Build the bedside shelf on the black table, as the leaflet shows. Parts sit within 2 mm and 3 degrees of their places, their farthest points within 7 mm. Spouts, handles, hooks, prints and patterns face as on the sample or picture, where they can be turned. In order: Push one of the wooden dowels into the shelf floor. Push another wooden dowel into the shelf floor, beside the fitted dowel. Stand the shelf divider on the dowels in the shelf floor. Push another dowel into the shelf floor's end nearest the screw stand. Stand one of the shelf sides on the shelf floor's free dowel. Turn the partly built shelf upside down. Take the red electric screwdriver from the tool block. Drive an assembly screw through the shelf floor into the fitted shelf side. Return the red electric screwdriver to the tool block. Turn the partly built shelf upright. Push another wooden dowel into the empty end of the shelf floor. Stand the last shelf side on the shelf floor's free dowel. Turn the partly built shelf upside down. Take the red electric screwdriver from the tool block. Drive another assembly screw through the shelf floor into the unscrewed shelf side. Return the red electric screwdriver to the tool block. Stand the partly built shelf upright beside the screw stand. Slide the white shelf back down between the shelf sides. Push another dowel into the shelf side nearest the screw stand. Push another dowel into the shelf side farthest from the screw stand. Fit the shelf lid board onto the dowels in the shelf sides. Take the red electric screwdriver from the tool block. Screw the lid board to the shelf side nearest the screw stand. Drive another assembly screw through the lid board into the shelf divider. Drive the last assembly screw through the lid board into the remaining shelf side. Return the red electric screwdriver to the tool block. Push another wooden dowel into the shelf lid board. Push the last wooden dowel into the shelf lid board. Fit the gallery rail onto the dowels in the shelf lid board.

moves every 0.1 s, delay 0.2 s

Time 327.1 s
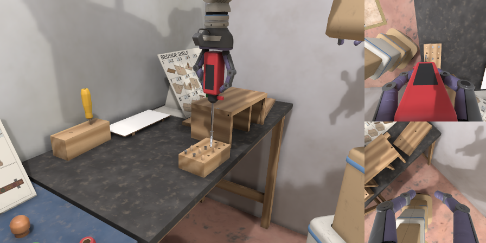C521 R631522481491594532599505514054t500464646i500535647e687440465 L523544432500600499420501561034t500527645i500476646e487451404

R465532473477522515500e494534505 L554475507500505500500e537474539
R463534471475524515500e495543504 L557474507500505500500e542473537
R463535470473524514500i500501500 L557473507500505500500e546475533
R463535470472523512500 L556474507500505500500e546480528
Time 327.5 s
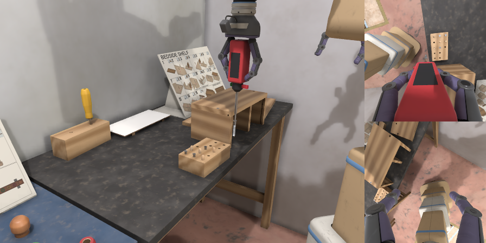C521 R617535471478597508595523480109t500437646i500562646e683452467 L543535436500600499425501566034t500527645i500476646e502441420

R461535469471523510500 L558473507500506500500e548481524
R463534471471522508500 L558473507499506499500e550483519
R465532473472520507500 L557474507499506499500e550479513
R471527477476517505500 L553475507500505499500e549476506
